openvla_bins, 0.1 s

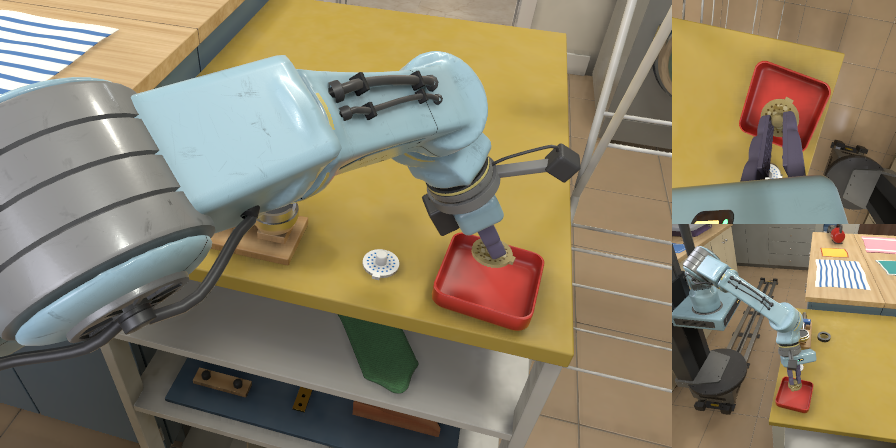R 169 21 636, 47 62 64, 14 66 -74, 12. Base. Camera 515, 2 -74 -67

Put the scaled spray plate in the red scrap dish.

128 128 128 128 128 128 30 128 128 128
